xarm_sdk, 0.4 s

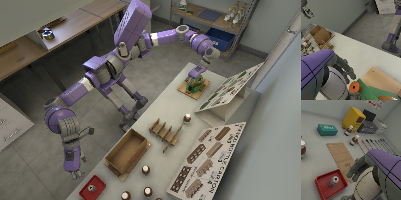R 419 -619 177, 0 0 -100, 57 -82 0, 40, tips 15 20 125, 23 74 125, 6 74 125, -10 40 66. L 545 197 104, 0 2 -100, 33 94 2, 27, tips 17 -27 124, 24 -69 125, 5 -68 125, -10 -43 55. Base. Camera 794 -569 935, -38 46 -81, 80 60 -3
right.set_servo_cartesian([419.1, -619.4, 177.0, 179.9, 0.3, 35.0])
right.set_gripper_position(351)
right.move_thumb(14.9, 19.5, 124.6)
right.move_index(23.4, 74.2, 125.0)
right.move_middle(6.3, 74.2, 124.9)
right.move_ring(-10.1, 40.4, 66.1)
left.set_servo_cartesian([545.4, 197.2, 103.5, 179.0, -0.1, 160.7])
left.set_gripper_position(241)
left.move_thumb(17.1, -26.5, 123.9)
left.move_index(24.2, -69.3, 125.4)
left.move_middle(4.7, -68.3, 125.0)
left.move_ring(-9.9, -43.2, 55.4)
base.move(0.0, 0.0, 0.0)

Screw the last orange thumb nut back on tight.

right.set_servo_cartesian([419.3, -619.4, 176.5, 179.9, 0.3, 35.0])
right.move_thumb(15.0, 19.5, 124.7)
right.move_index(23.4, 74.3, 125.0)
right.move_middle(6.3, 73.4, 124.8)
right.move_ring(-10.1, 40.4, 66.2)
left.set_servo_cartesian([544.7, 196.4, 101.4, 179.9, 0.0, 212.4])
left.set_gripper_position(284)
left.move_thumb(14.9, -23.3, 123.9)
left.move_index(24.2, -70.6, 125.4)
left.move_middle(5.9, -70.0, 125.0)
left.move_ring(-9.8, -39.8, 64.1)
base.move(0.0, -0.1, 0.0)
